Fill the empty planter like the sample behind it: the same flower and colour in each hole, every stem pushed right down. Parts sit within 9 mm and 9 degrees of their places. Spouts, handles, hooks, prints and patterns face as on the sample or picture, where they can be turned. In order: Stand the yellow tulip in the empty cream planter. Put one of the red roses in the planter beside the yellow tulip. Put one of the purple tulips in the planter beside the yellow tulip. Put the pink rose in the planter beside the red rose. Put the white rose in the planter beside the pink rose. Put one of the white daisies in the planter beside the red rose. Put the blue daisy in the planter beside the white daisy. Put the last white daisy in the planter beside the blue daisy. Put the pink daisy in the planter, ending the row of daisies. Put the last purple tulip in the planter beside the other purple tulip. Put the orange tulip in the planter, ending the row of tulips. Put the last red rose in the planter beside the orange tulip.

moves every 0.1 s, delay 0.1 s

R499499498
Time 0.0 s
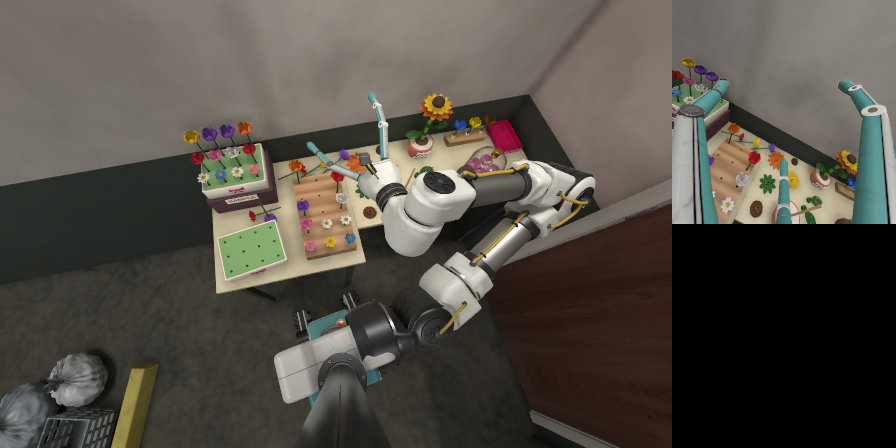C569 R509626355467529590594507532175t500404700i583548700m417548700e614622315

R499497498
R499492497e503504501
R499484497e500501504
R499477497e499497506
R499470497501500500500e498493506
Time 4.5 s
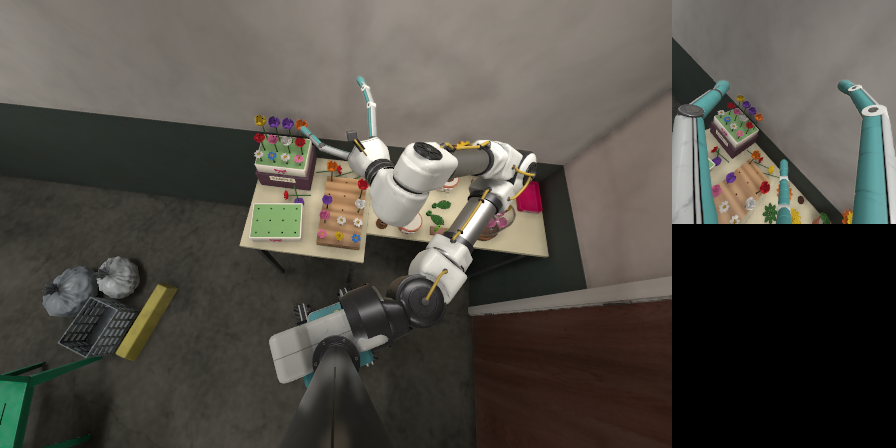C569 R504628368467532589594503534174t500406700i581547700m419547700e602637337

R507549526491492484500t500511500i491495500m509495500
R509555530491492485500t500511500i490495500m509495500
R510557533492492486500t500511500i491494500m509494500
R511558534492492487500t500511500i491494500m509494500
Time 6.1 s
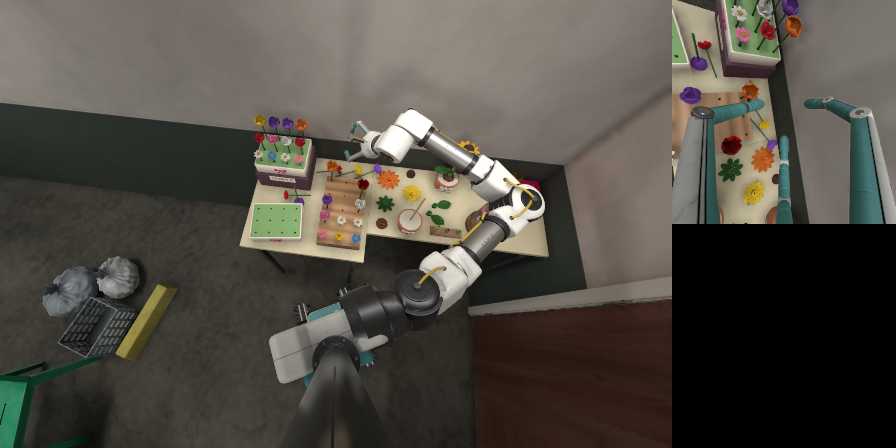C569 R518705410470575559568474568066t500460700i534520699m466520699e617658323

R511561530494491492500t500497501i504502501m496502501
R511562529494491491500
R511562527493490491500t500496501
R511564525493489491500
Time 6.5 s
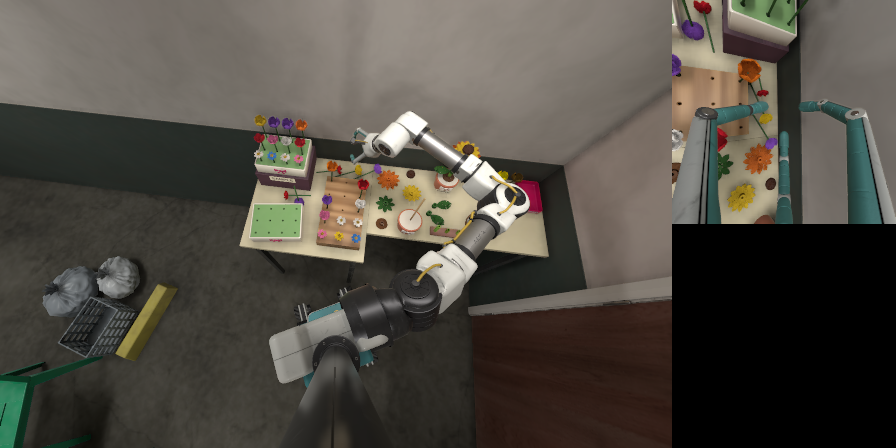C569 R523727420472582550558474577056t500465699i529517699m470517699e612665327

R511564523492488492500
R510565519492488491500
R509562513491487491500
R507557507491487491500
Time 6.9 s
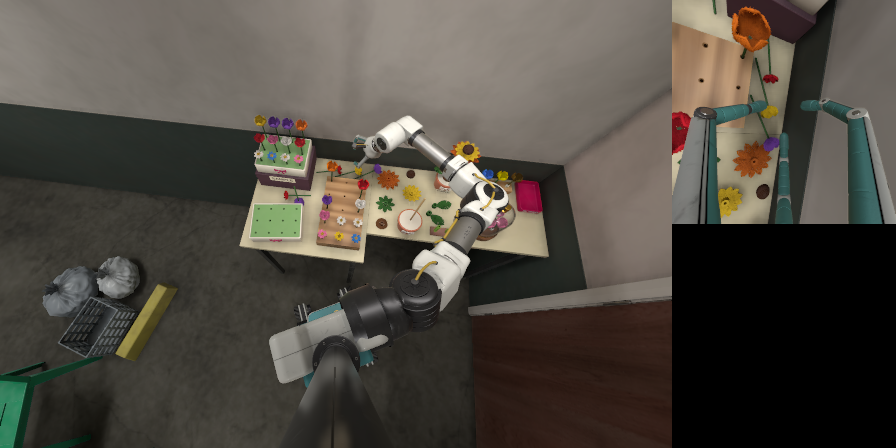C569 R527749427474589538545477586059t500463699i531518699m469518699e603673333

R505547501492488493500
R502535497494490494500
R501521495496493496500
R500512495
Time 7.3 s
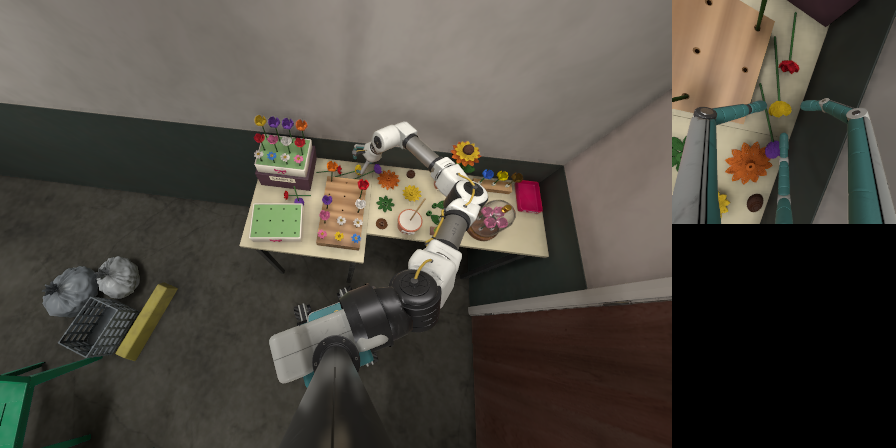C569 R529768428478594524529483594059t500463699i531518699m469518699e594680338

R500505497499498499500
R500501498
hold
R499498498
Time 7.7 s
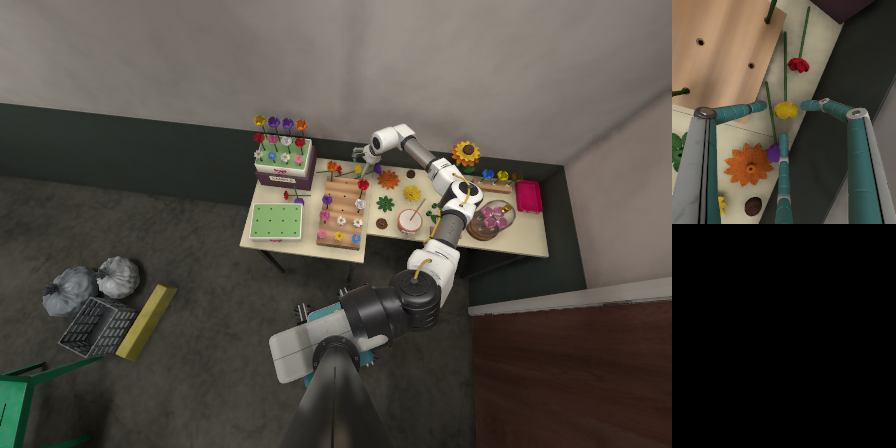C569 R530770427478595522526484595059t500463699i531518699m469518699e593680338

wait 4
R499497498
hold
R499497498
hold
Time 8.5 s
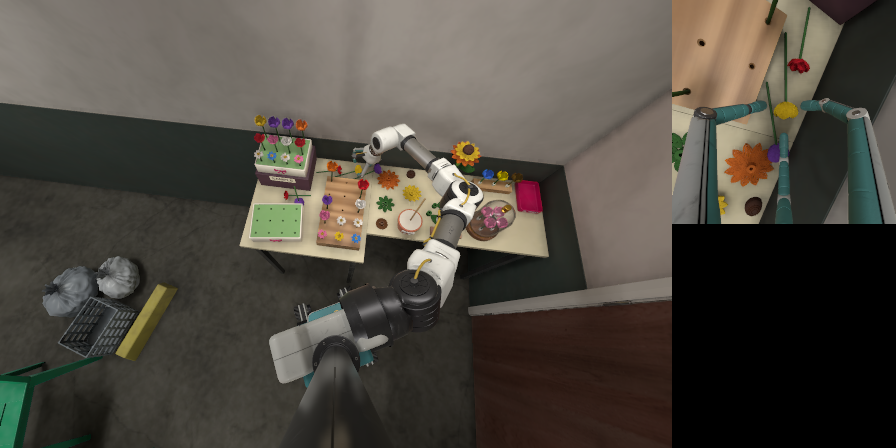C569 R529770427478595522526484595059t500463699i531518699m469518699e593680338

R499498498
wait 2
R498506501
R497514505
R495522507
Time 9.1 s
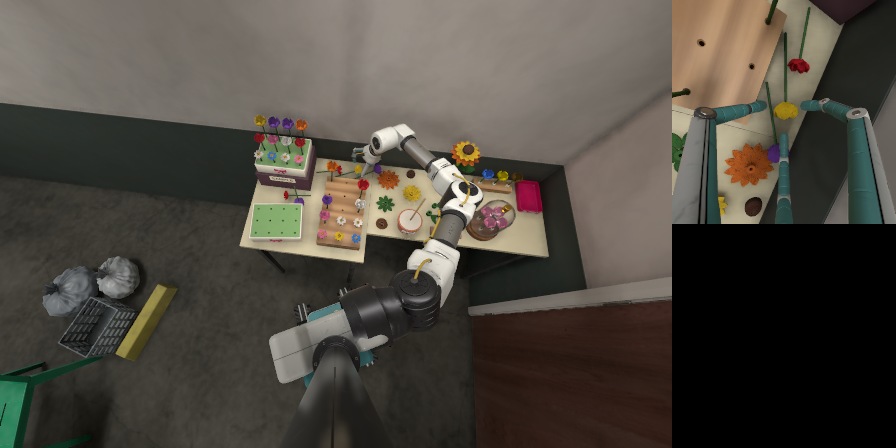C569 R529771427478595522526484595059t500463699i531518699m469518699e593680338

R493525508
R493526507
R493525506
R494522504
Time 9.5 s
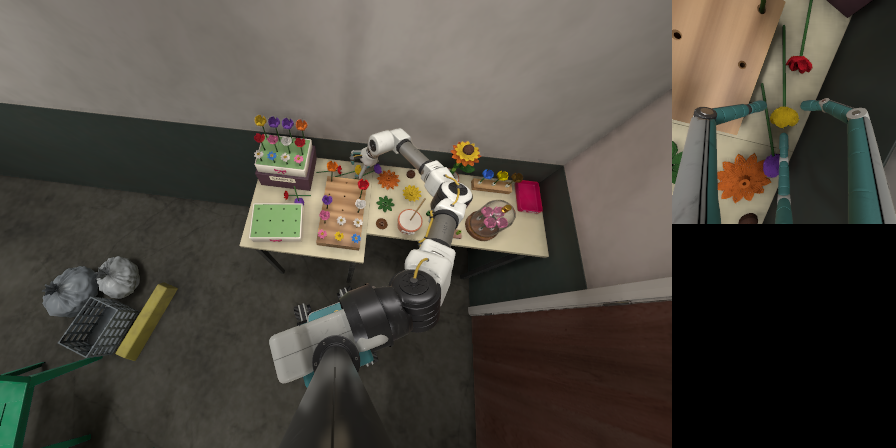C569 R527779430478595522526484595059t500463699i531518699m469518699e588684340

R495517502
R497510501
hold
hold
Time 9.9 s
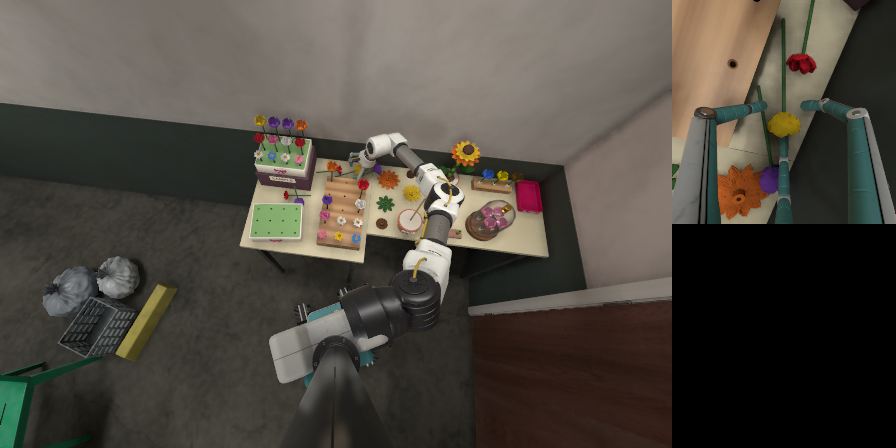C569 R526785432478595522526484595058t500464699i531518699m469518699e584688341

hold
Rt500502500i498499500m502499500
Rt500504500i496498500m504498500
Rt500504500
Rt500504500i496498500m504498500
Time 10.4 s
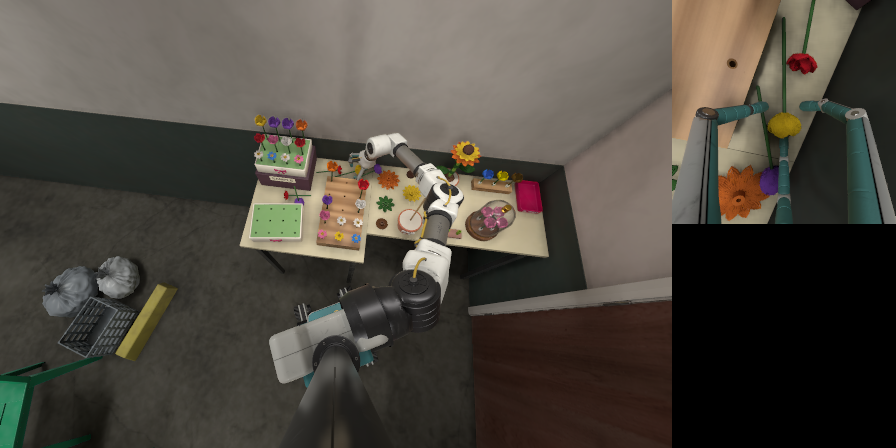C569 R526785432478595522526484595053t500467699i529516699m471517699e583688341

Rt500504500i496498500m504498500
Rt500504500i496498500m504498500
Rt500504500i496498500m504498500
Rt500504500i496498500m504498500
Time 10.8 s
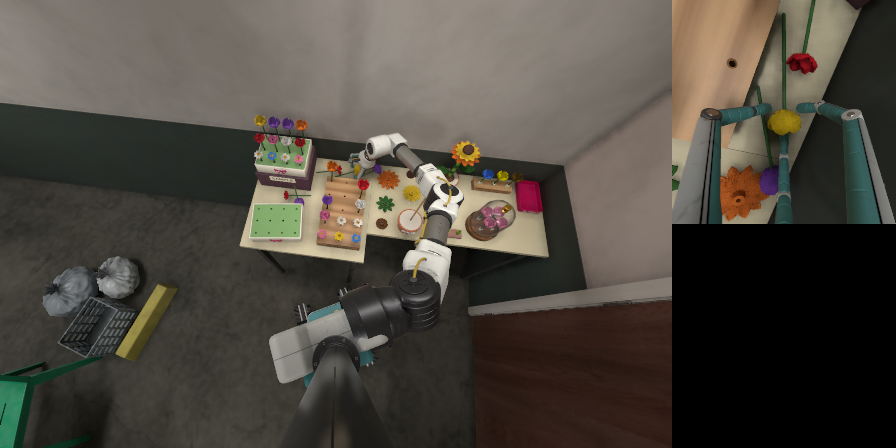C569 R526785432478595522526484595042t500472699i524514699m476514699e583688341

Rt500504500i496498500m504498500
Rt500504500i496498500m504498500
Rt500504500i501500500m499500500
Rt500502500i496497499m504497499
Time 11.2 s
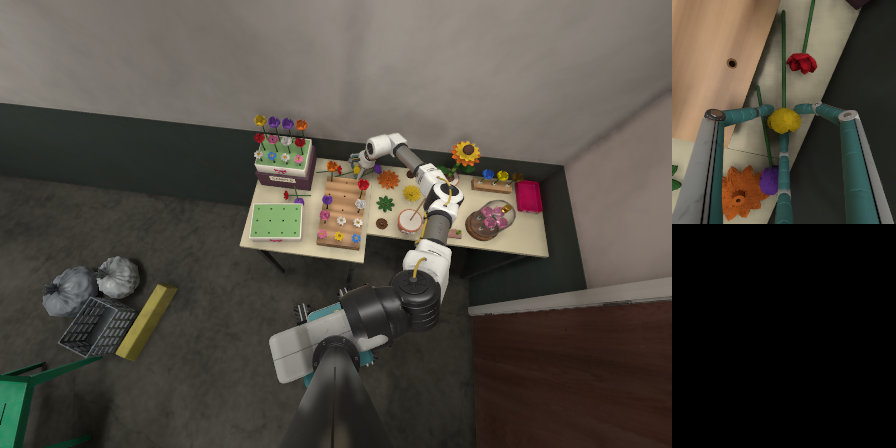C569 R526785432478595522526484595036t500476699i521513700m478513700e583688341

Rt500506498i491494497m510494497
Rt500505498i490494497
Rt500507498i490495497m510494497
hold
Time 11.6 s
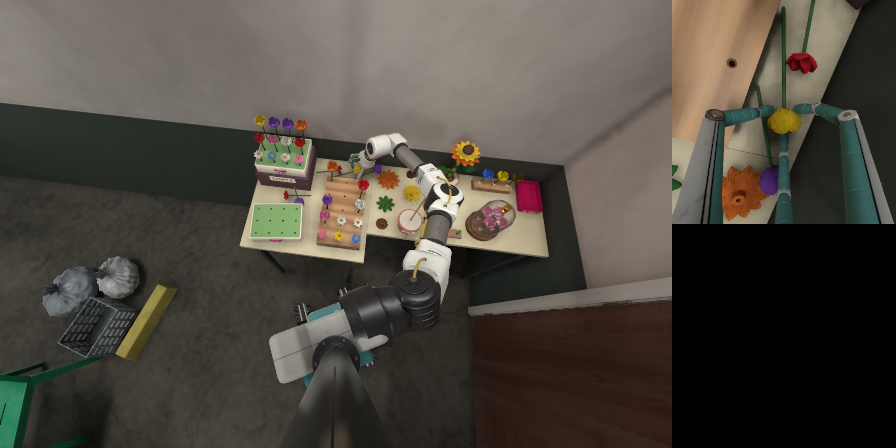C569 R526785432478595522526484595034t500477699i520511699m479512699e583688341

Ri491496498
Rt500506499
hold
hold
R501490497
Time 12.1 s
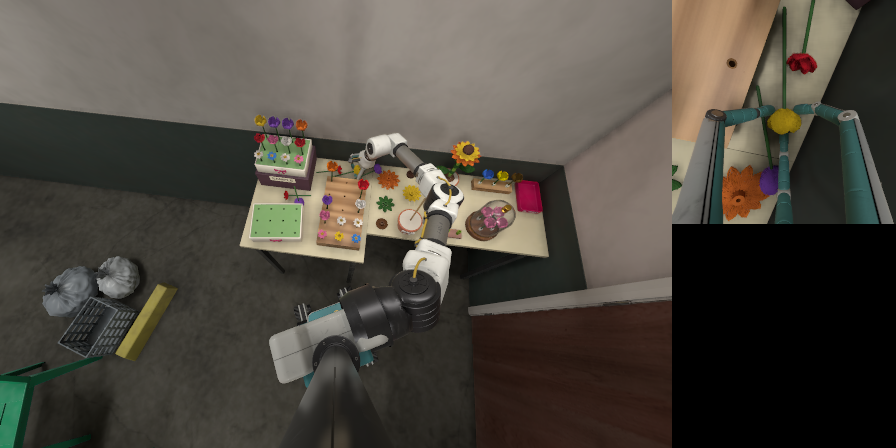C569 R526785432478595522526484595033t500478699i520512699m479512699e583688341

R504482496
R507471494
R511464492501499500500
R515458490504495499500
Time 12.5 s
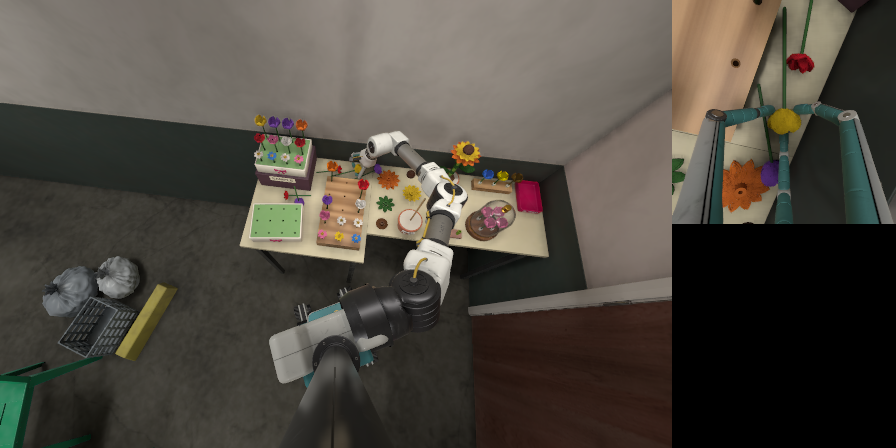C569 R528781431479595522526484595033t500478699i520512699m479512699e586686340

R520453488509491499500
R519449485513487498500i490497497m511495497
R514446481516484497500
R502447477517483496500
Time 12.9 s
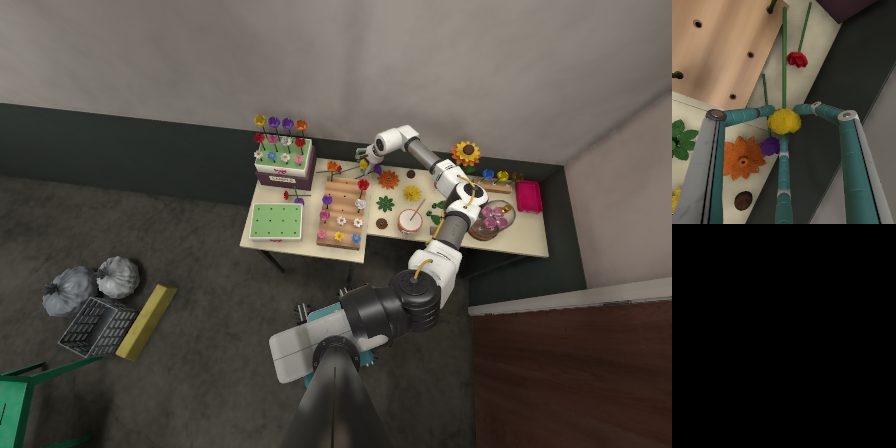C569 R533767428478593528518475595033t500478699i520512699m479512699e598679335

R491449475517483495500
R478452473517483495500
R468455472518484494500
R457460471518484493500
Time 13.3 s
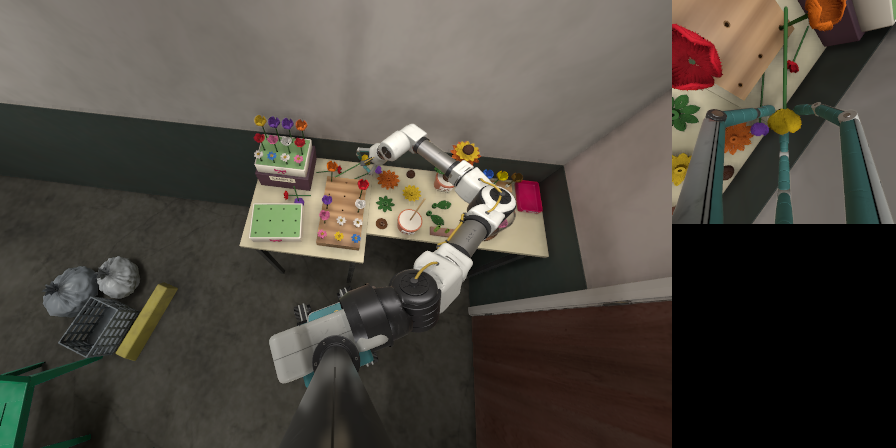C569 R532750422476587542499456590033t500478699i520512699m479512699e609670328

R449464470518485493500
R444468470517486492500e493497509
R441472470516487492500
R438476470515488492500
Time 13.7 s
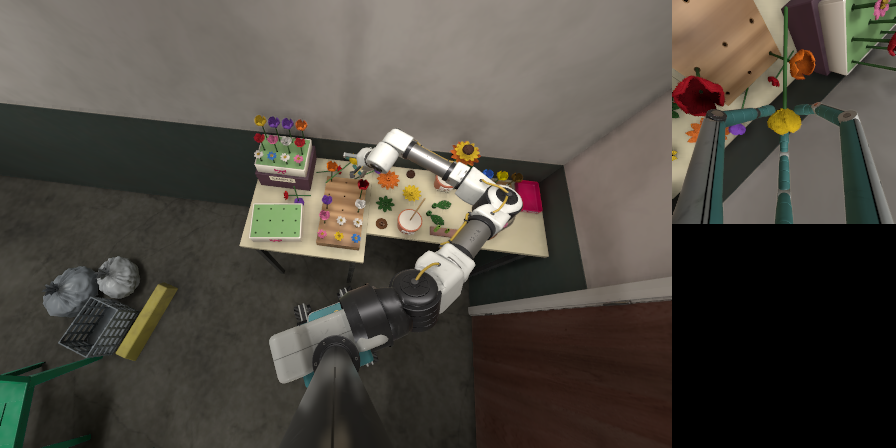C569 R514736413474578556477438575033t500478699i520512699m479512699e609668329

R436479471515488492500
R435482472515489492500
R435485472515490491500
R434487473515491491500
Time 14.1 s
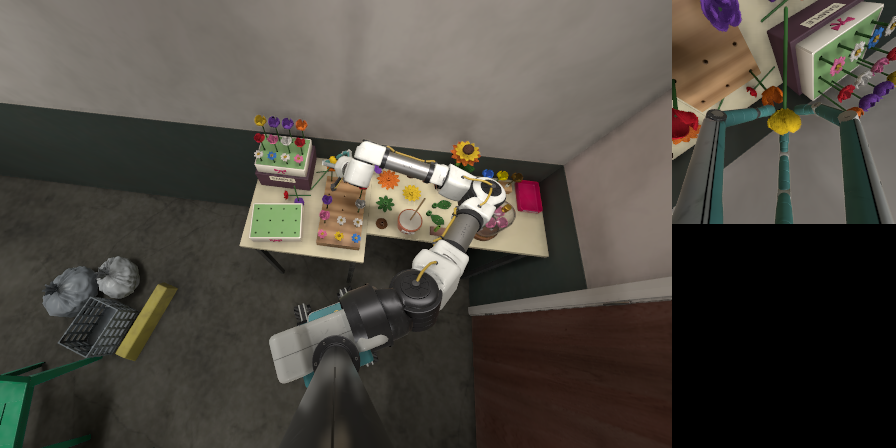C569 R496730406473572564464431562033t500478699i520512699m479512699e601671336

R433488473515491491500
R432491474515491491500
R432494474515492491500
R432496474515492490500
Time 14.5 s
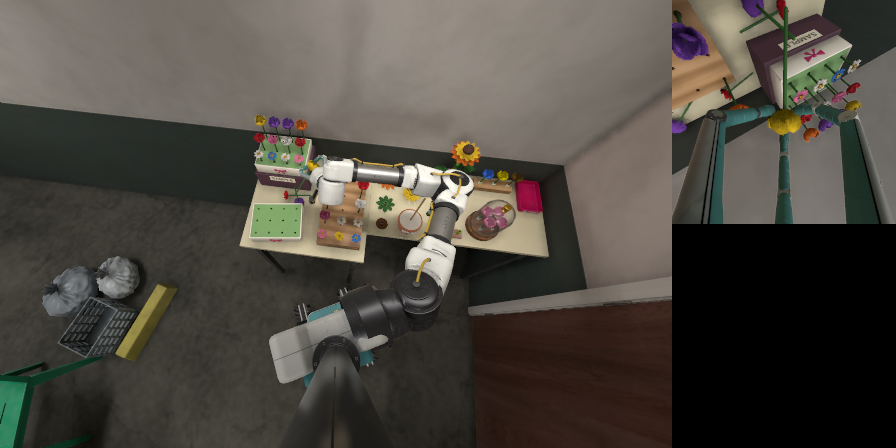C569 R472725397473562574449426543033t500478699i520512699m479512699e578678348

R432498473515493490500e425496523
R431501473515493489500e415467527
R432504474516493488500e403448524
R433507475517493487500e397443515
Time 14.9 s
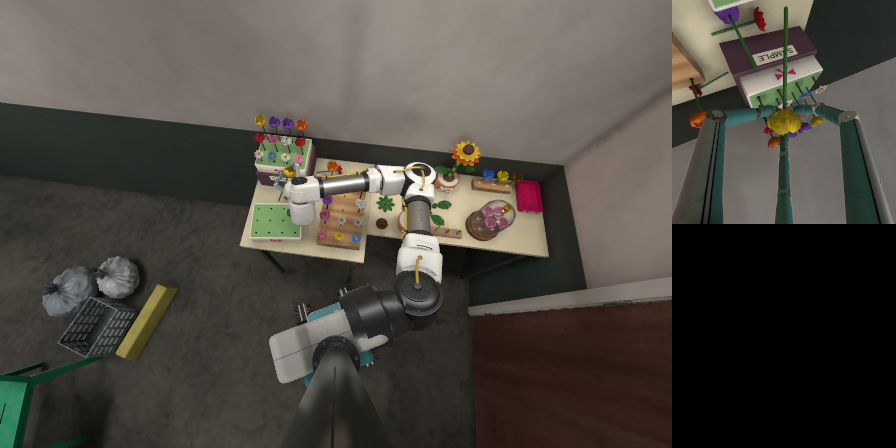C569 R452725390473553580439426528033t500478699i520512699m479512699e558677354

R435510476517493486500e395452501
R438513476517494486500e397465488
R440517477518494485500e401478477
R447520479518495485500e411491470
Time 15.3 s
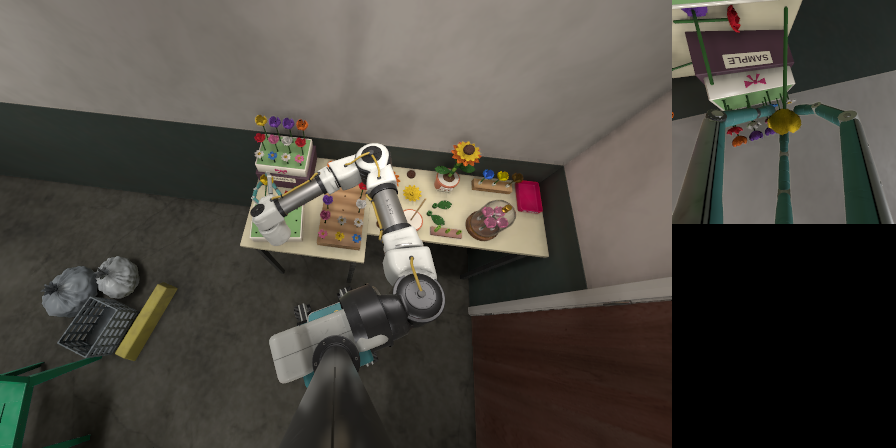C569 R431727383473541587426433509033t500478699i520512699m479512699e523660357

R455522481517496485500i491496498m511496497e422499466
R467520485513497488500e442504470
R478516489510498491500e459505476
R488510493506498494500
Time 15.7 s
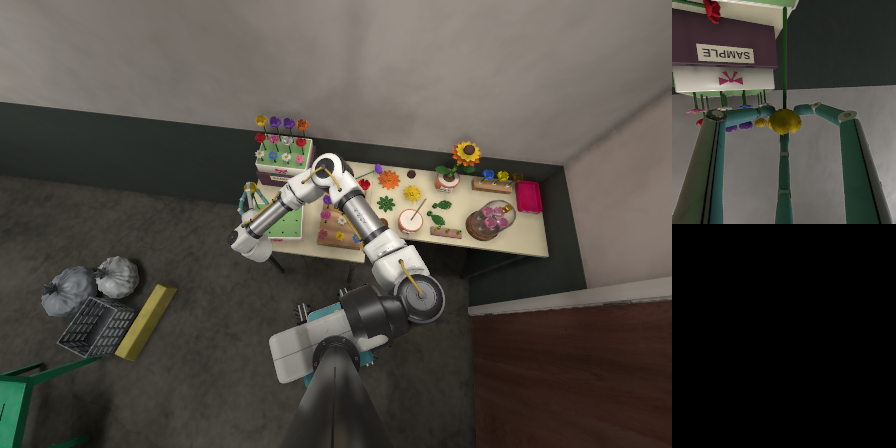C569 R416734378475528593416446493033t500478699i520512699m479513699e497659347

R494507496
R498505497
R500505498
hold
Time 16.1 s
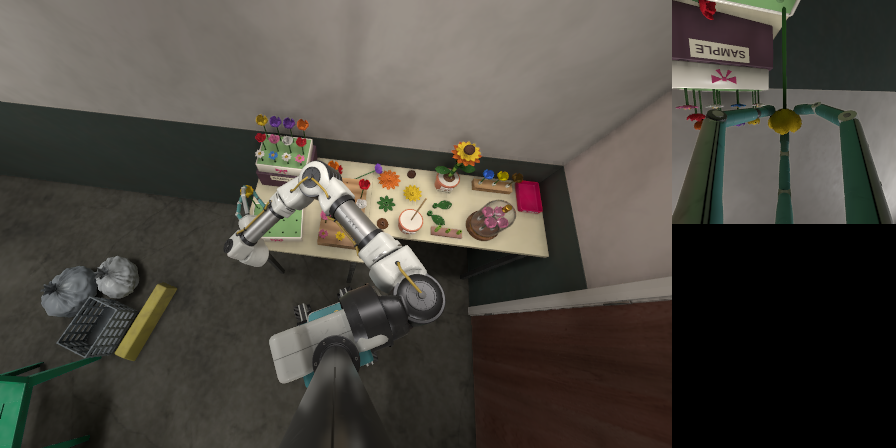C569 R413737377474524594413451489033t500478699i520512699m480513699e491660343

R500501499
hold
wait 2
R500499500501500499500
R501500500502500499500
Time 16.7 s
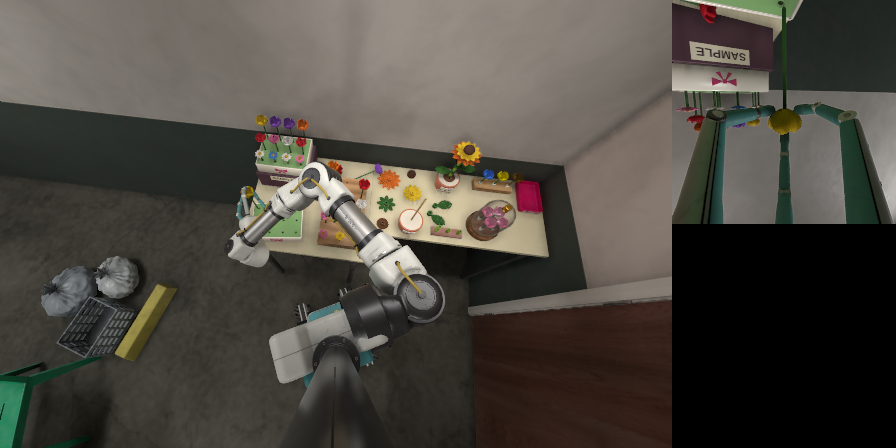C569 R413738377474524593413451489033t500478699i520512699m480513699e490661343

R501502500
R500505499e495503496
R500506499t500505499i490497498m510494497e495503496
R499507499e495503496
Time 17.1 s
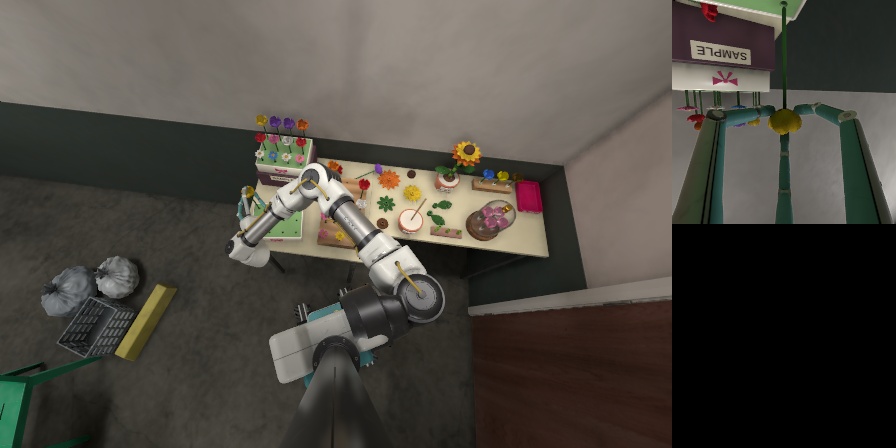C569 R413739377475523594413452488033t500478699i520512699m480513699e490661343

hold
hold
hold
R500500499
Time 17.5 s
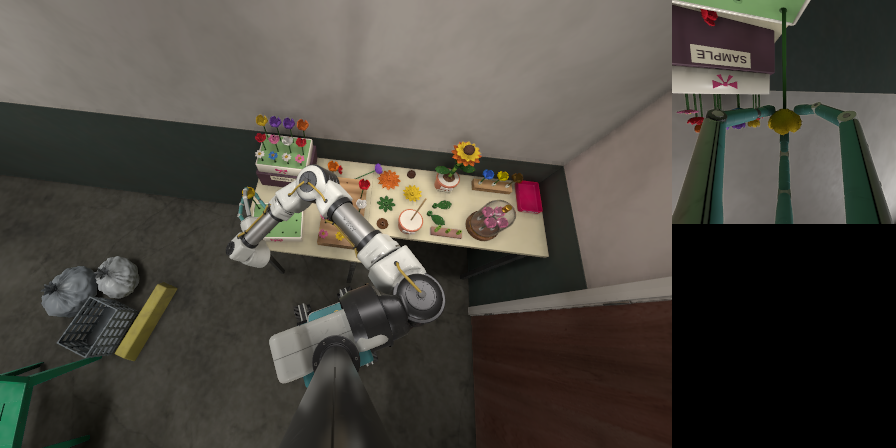C569 R413741377474523594413452488033t500478699i520513700m479513700e488662342

hold
R500501499
R500503498
R499504498
hold
R499502499
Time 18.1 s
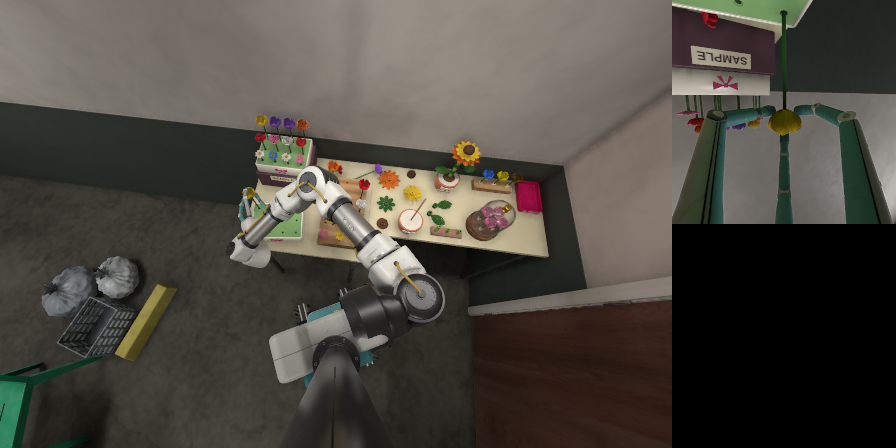C569 R413741377475523594413452488033t500479699i519513700m478513700e488662342

hold
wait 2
R500502499
R500504499
Rt500503499m512495497
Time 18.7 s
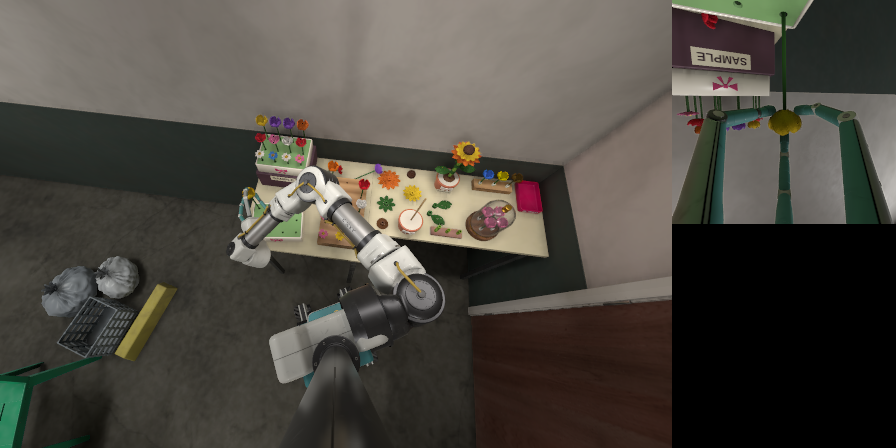C569 R413742378474523594413452488033t500479699i519513700m478513700e488663342

R499503498
hold
hold
hold
R500505499e496501497
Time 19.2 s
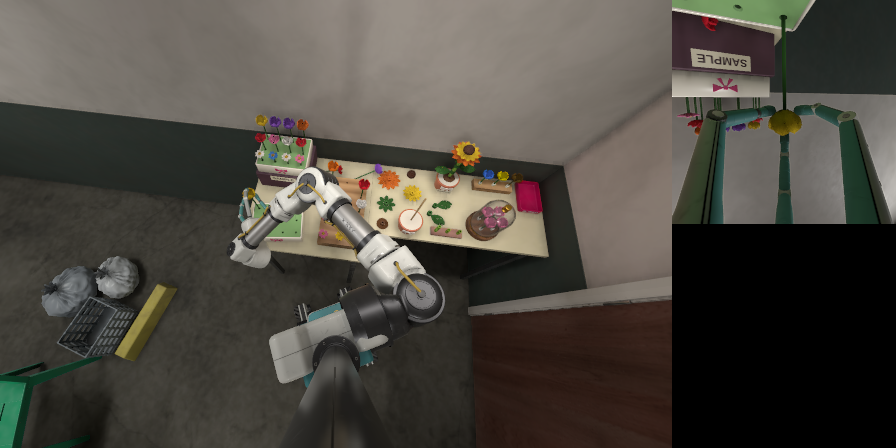C569 R413743377474523594413452488033t500479699i519513700m478514700e488663341

R500508499
R500511499
R499512498
R499513498
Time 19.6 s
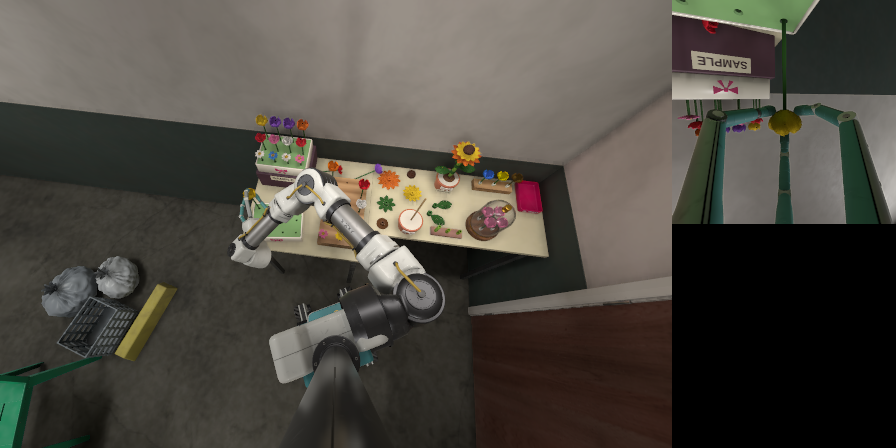C569 R413744378475523594413452488033t500479699i519513700m478514700e487664341

R499513498e494508494
R499512499
R500512498
hold
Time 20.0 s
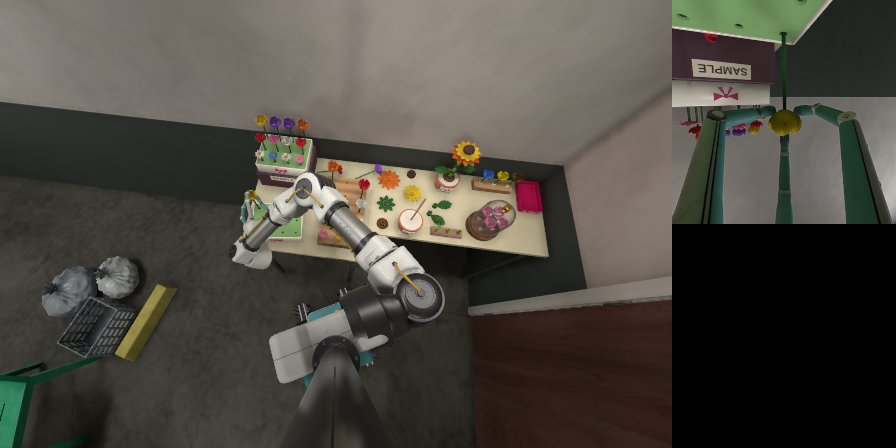C569 R413748378474523594413452488033t500479699i519513700m478514700e485666339

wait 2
R499502499
hold
Rm514494496
R499501498500500499500t500501500i497498499m507497498
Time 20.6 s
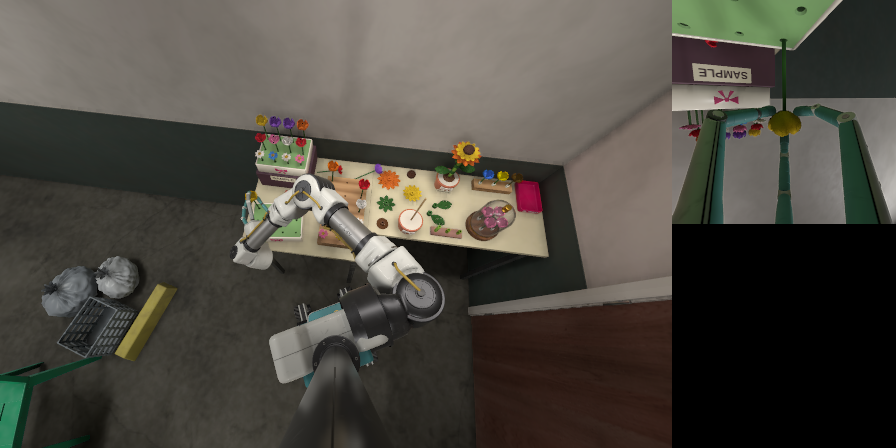C569 R413750378475523594413452488033t500479699i517513699m477514700e485667339

Rt500499500i501500500m501500500
R499500498m499500500
Rt500498500i502501500m499501500
Rt500497500i502501500
Rt500497500i503502500m499501500
Rt500491500i509504500m494504499
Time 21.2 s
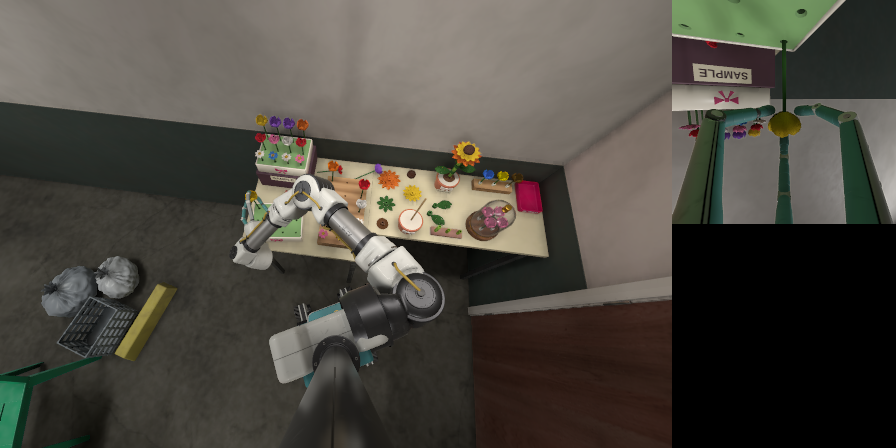C569 R413750378475523594413453488038t500477699i519514700m474516700e485667338

Rt500486501i513506500m489507499
Rt500485501i514506500m489506500
Rm495502500
hold
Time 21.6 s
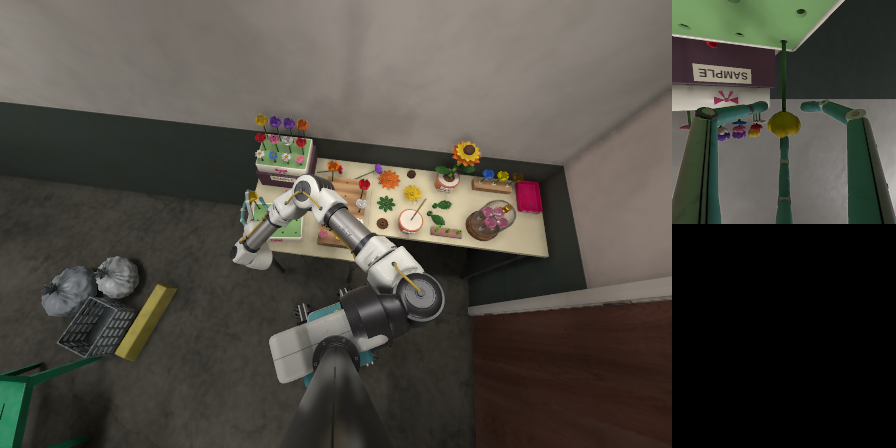C569 R413750377475523594413453488064t500463700i532520700m464522700e485667338

R501498495t500498500i502500500m501499500
R503496488
R506494478
R509491467
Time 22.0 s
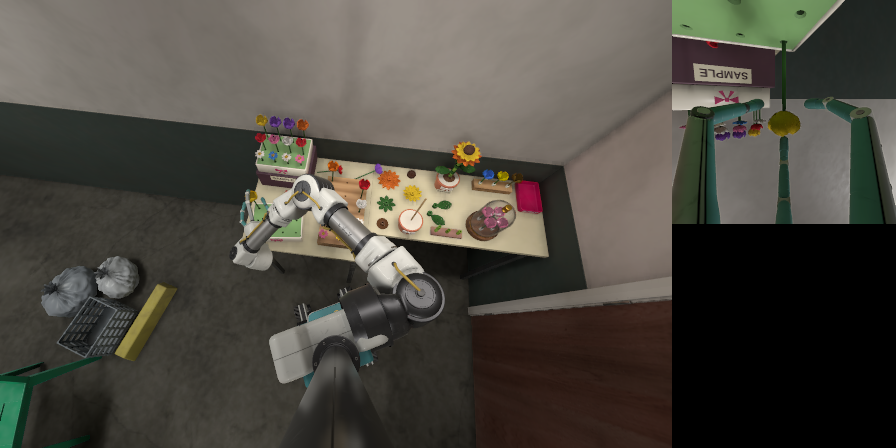C569 R414750376475523594413453488071t500458700i536521700m463521700e485667338

R509486464498501501500
R505474472493503502500
R503464484488505503500
R502458496483507504500
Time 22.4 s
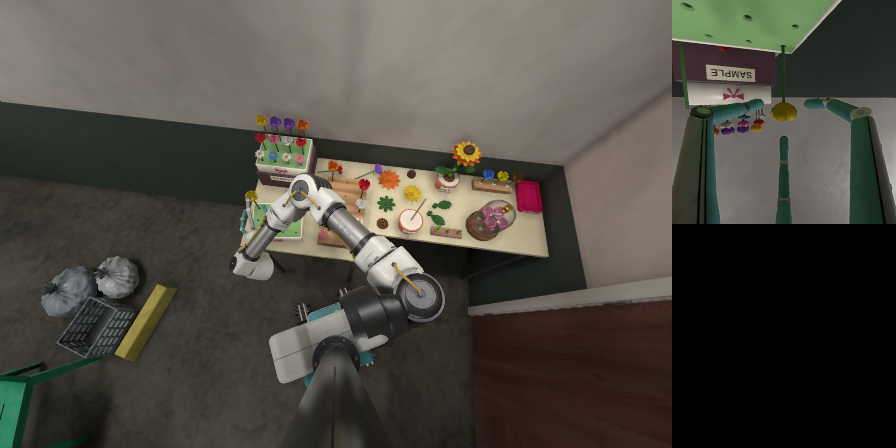C569 R416746366475525593413452490071t500458700i536521700m463521700e484664338

R504459505480508504500e526459522
R508464513479509504500e529460522
R511471519479510504500
R513480525479511504500
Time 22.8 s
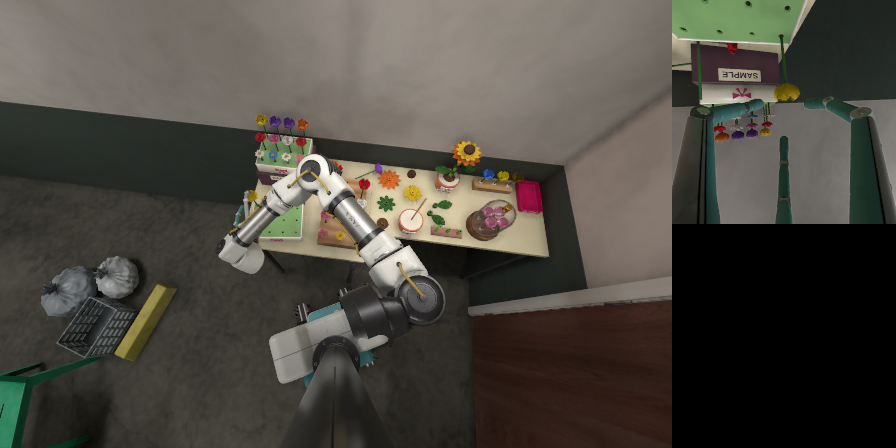C569 R418734367482543588415448508071t500458700i536521700m463521700e491650344

R516488530480511504500
R518497534480512504500
R519505536480512503500
R520513538480513503500
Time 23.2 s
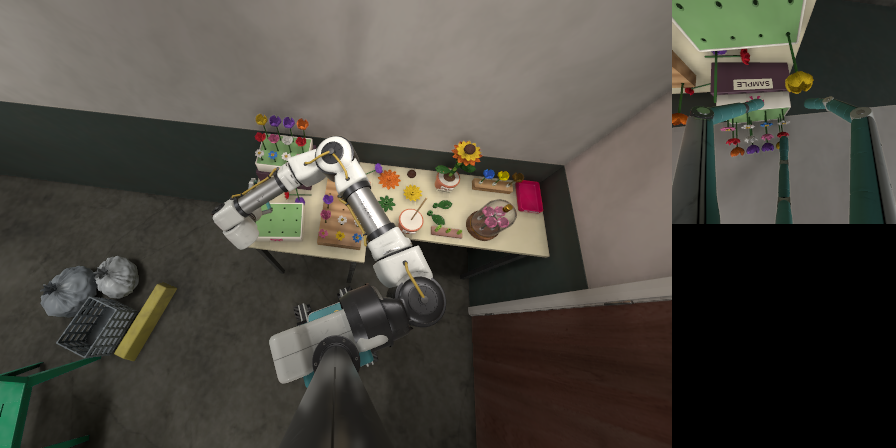C569 R424730375490562577420448531071t500458700i536521700m463521700e504644351

R520520538480513502500
R521527537481513502500
R520533535481514501500
R519540531482514501500
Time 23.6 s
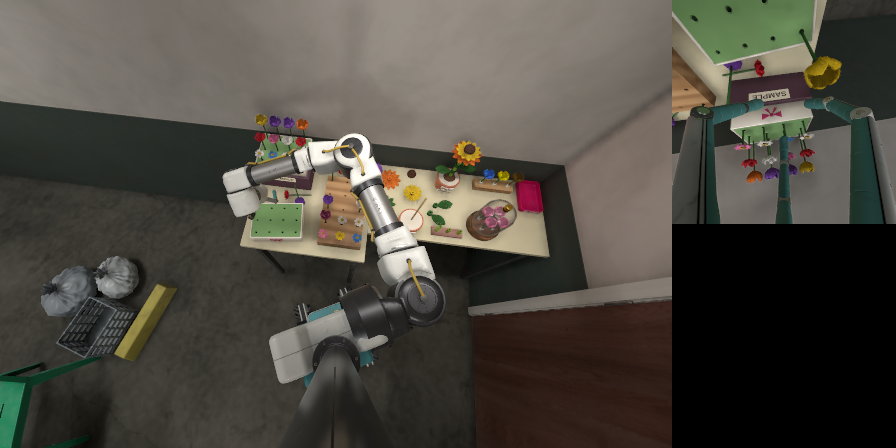C569 R431737386498578562428456554071t500458700i536521700m463521700e514649355

R517546526482514500500
R515551520482514500500
R512551514484514499500
R508547507486512499500
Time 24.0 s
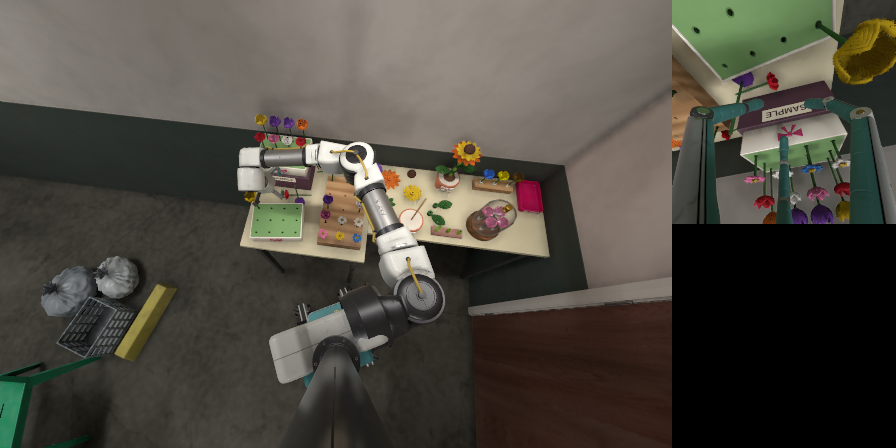C569 R437753395507590543438470573071t500458700i536521700m463521700e517659355

R506538502490510499500
R503526499493506499500
R502516498496504500500
R500508498
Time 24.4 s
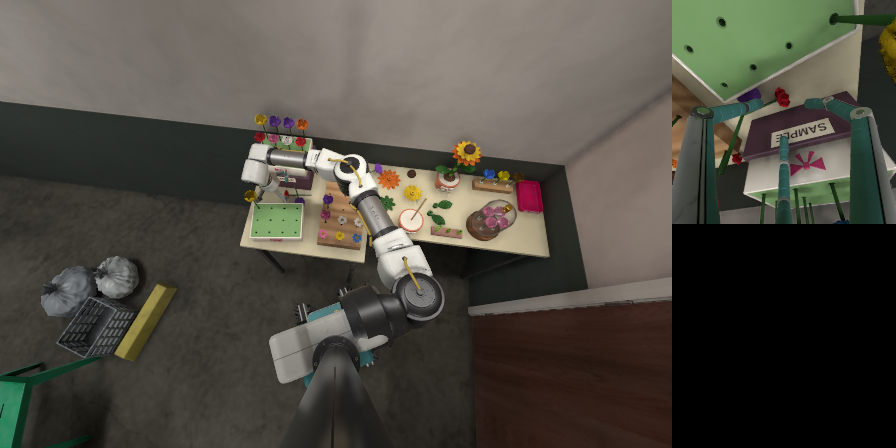C569 R440767396513595529448481583071t500458700i536521700m463521700e513669352

R500505498
hold
hold
hold
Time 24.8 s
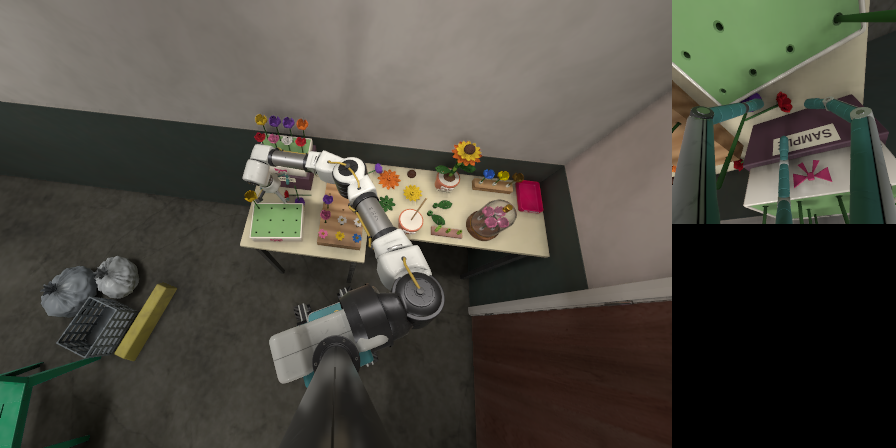C569 R441770396513595527449483584071t500458700i536521700m463521700e512670352

R501505501t500502500i499499500m502499500
R502513503t500508500i494496500m507496500
R503520505t500512500i490494500m511494500
R503524506t500512500i489494500m511494500
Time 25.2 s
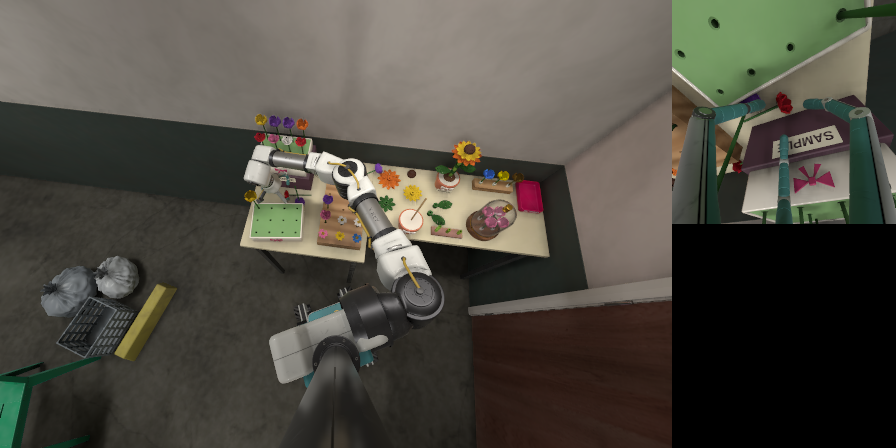C569 R441772396513595527449483584062t500463700i533519700m467519700e512671351

R503524506t500504499i496498499m504497499
R503523506t500508498i490495498m510494498
R502519504t500501500i499500500m501499500
R502515503t500505499i494497499m506497499
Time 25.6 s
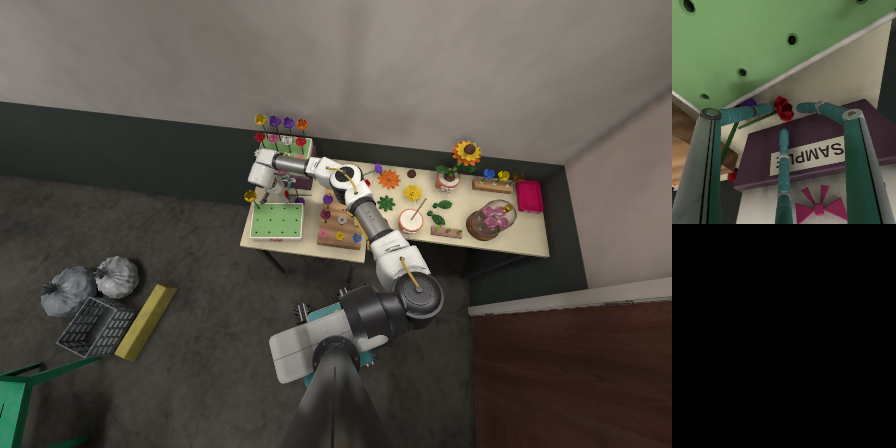C569 R442781399513595527449483585036t500475698i521513698m479512699e510677349

R501508502t500498501i502501501m497502501
hold
R500501499
hold
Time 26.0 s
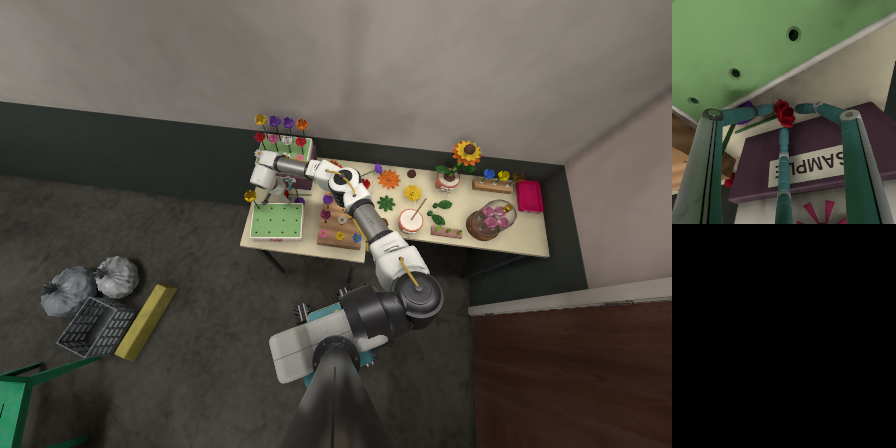C569 R442784400513595527449483584039t500473699i523513699m478513699e509678348

hold
hold
Rm498501500
R500499499
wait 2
Rt500505500i496498500m503498500
Rm504498500
Rt500505500i496498500
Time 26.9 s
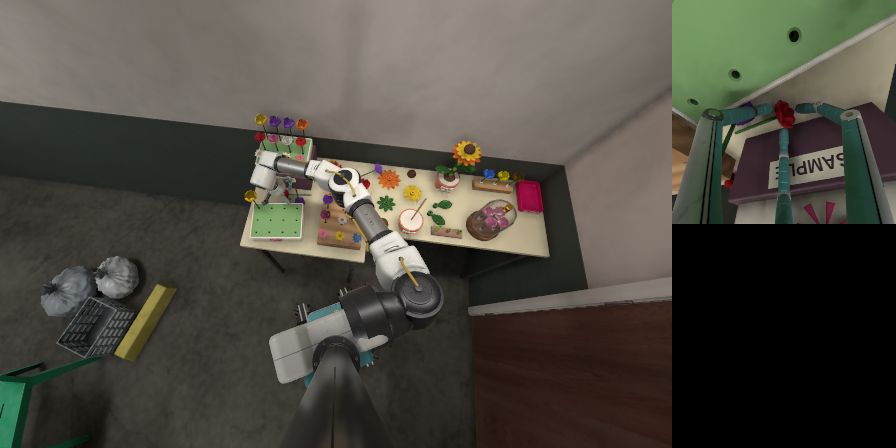C569 R443784400513595527449482584039t500474699i523513699m477513699e509679348

Rt500505500i496497500m504498500
Rt500505500m504498500
Rt500505500i496497500m504498500
Rt500502499i497498499m502499499
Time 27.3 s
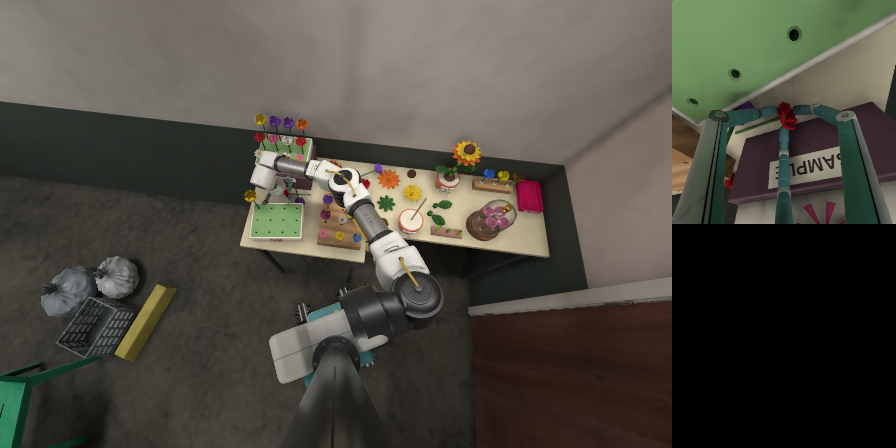C569 R443784400513595527449483584028t500480700i518511700m482511699e509679348

Rt500506498i492495497m507495497
Rt500507498i491494497m509495497
Rt500507498
Rm508496498
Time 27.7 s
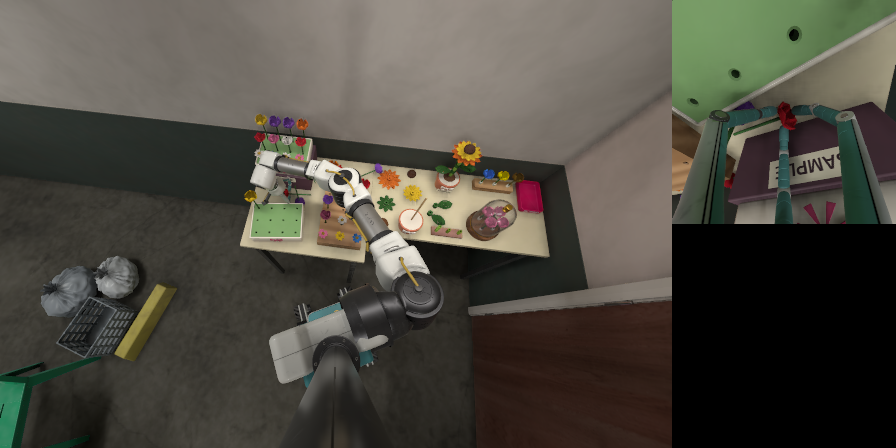C569 R443784400513595527449483584026t500481699i517510699m483510699e509679348

Rt500504499i494496498m505498499
hold
hold
R500488499
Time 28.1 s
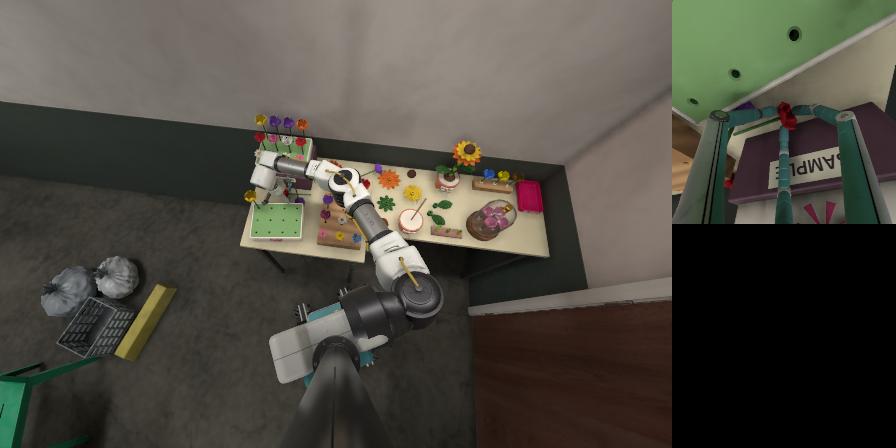C569 R443784400513595527449483584026t500481699i517511699m482510699e509679348

R500476499
R499461499501500503500
R497451497501500507500
R495441495502500511500
